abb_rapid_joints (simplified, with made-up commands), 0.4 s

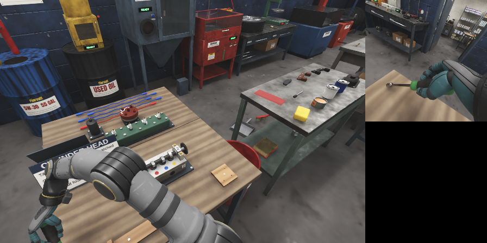R joints -28 50 4 75 45 69 -77, 375 351 123, -46 -5 -89, -10 99 -1, 20, tips 11 21 104, 20 51 105, 6 58 106. Torso joints 592. Base. Camera 11 113 753, 64 -41 -65, -54 -84 0
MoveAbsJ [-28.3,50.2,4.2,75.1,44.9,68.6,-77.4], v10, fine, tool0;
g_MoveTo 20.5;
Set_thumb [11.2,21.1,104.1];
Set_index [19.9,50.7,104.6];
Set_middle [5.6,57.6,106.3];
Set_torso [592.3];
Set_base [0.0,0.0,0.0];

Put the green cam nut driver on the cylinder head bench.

MoveAbsJ [-28.6,63.5,2.4,62.5,44.8,65.4,-82.0], v200, fine, tool0;
g_MoveTo 5.0;
Set_thumb [11.2,28.5,102.6];
Set_index [19.3,50.3,104.5];
Set_middle [5.2,49.4,103.7];
Set_base [0.0,-0.1,0.0];
